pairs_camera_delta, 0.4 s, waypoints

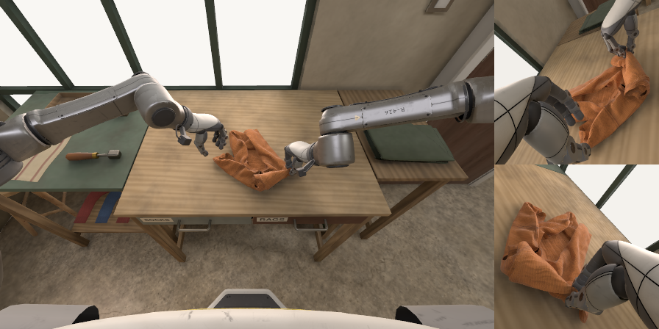R 150 18 718, -1 60 80, -42 -72 54, 0, tips 17 42 136, 19 58 136, 8 56 137, -11 51 132. L -109 -51 667, -1 61 79, -74 53 -41, 36, tips 14 -24 134, 25 -76 135, 6 -76 135, -12 -77 132. Base. Head 0 53. Camera 1453, 0 -60 -80

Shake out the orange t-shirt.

R: position x=+0 y=+0 z=+0 thumb thumb_x=+5 thumb_y=+35 thumb_z=-17 index index_x=+2 index_y=-19 index_z=-8 middle middle_x=-2 middle_y=-13 middle_z=-7 ring ring_x=+0 ring_y=+0 ring_z=+0 | L: position x=+15 y=+5 z=+13 rotation rx=+0.4 ry=-1.9 rz=-2.7 grip=-10 thumb thumb_x=+1 thumb_y=-5 thumb_z=+0 index index_x=+0 index_y=+4 index_z=+0 middle middle_x=+0 middle_y=+5 middle_z=+0 ring ring_x=+0 ring_y=+5 ring_z=+0
